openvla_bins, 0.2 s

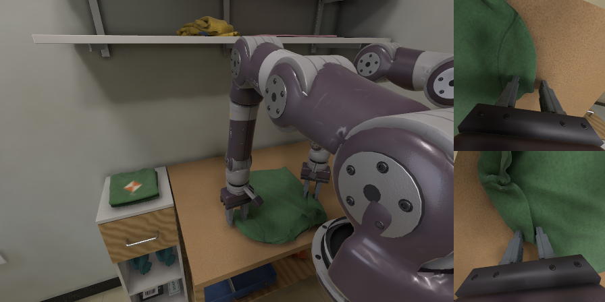R 323 165 809, 1 89 45, -95 -14 29, 29. L 32 223 694, 0 89 46, -90 20 -39, 43. Base. Camera 1322, 0 -89 -46

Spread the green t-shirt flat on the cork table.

129 128 128 127 127 129 51 128 131 129 128 128 128 116 128 128 128
